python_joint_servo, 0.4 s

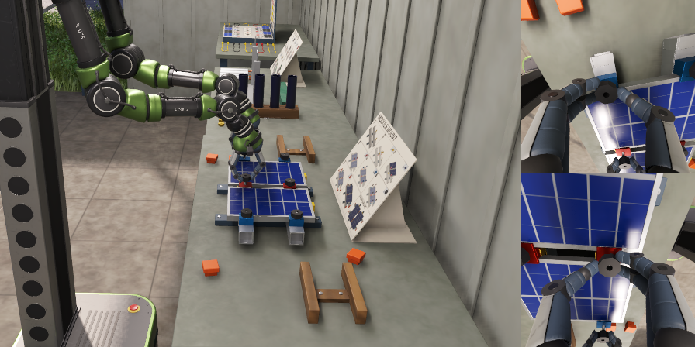R joints -18 9 78 -7 -47 -168, 562 -70 110, -1 1 -100, -99 -16 0, 21, tips 0 -19 144, 12 19 146, -12 19 146. L joints -8 6 81 8 -48 168, 562 144 111, 0 0 -100, 96 -29 0, 23, tips 0 20 145, 12 -19 146, -12 -20 146. Torso joints 837. Base. Camera 519 -1685 845, 5 91 -41, 100 -3 5
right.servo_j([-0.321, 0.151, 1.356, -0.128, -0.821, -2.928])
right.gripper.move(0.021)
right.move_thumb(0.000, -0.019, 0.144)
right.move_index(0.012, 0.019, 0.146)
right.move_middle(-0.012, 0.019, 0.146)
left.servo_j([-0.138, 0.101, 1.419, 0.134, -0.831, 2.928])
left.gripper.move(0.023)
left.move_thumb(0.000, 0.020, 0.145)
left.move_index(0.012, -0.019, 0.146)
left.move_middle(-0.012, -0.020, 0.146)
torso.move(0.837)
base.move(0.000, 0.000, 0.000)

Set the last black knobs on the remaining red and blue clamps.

right.servo_j([-0.321, 0.156, 1.324, -0.131, -0.793, -2.924])
right.gripper.move(0.006)
right.move_thumb(0.000, -0.006, 0.140)
right.move_index(0.012, 0.008, 0.142)
right.move_middle(-0.012, 0.008, 0.143)
left.servo_j([-0.138, 0.105, 1.390, 0.137, -0.805, 2.923])
left.gripper.move(0.007)
left.move_thumb(0.000, 0.011, 0.142)
left.move_index(0.012, -0.011, 0.144)
left.move_middle(-0.012, -0.011, 0.143)
